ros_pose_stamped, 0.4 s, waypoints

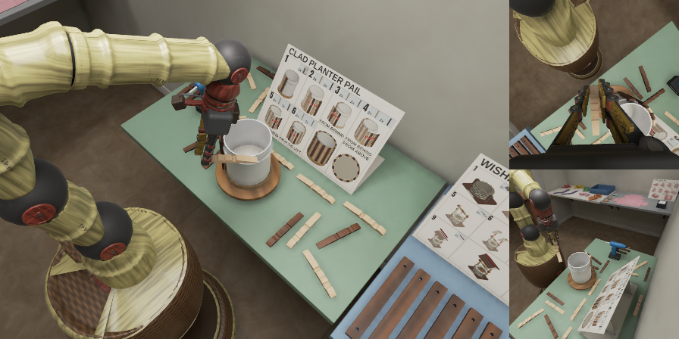R 315 -28 288, -22 15 -96, 59 81 0, 19. Base. Camera 23 -472 1001, 40 38 -83, 69 -72 0
pose: {position: {x: 0.3149, y: -0.0275, z: 0.2877}, orientation: {x: -0.307, y: -0.942, z: -0.039, w: 0.127}}
gripper: {position: 0.0186}
base: {forward: 0.0000, left: 0.0000, turn_left: 0.000}

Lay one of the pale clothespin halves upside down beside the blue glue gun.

pose: {position: {x: 0.3386, y: 0.0922, z: 0.3013}, orientation: {x: -0.550, y: -0.790, z: -0.153, w: 0.224}}
gripper: {position: 0.0175}
